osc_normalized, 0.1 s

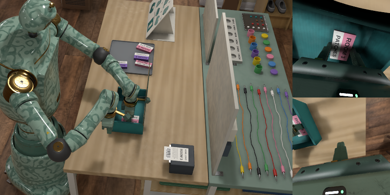R 449 -223 150, 1 0 -100, -1 -100 0, 0. L 528 -25 19, 1 0 -100, -2 -100 0, 57. Base. Camera 611 -1272 1476, 0 70 -72, 100 7 6

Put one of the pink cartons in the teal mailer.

[0.000, 0.000, 0.000, 0.000, 0.000, 0.000, 1.00, -0.006, 0.001, -0.005, 0.000, 0.000, 0.000, -0.31, 0.000, 0.000, 0.000]
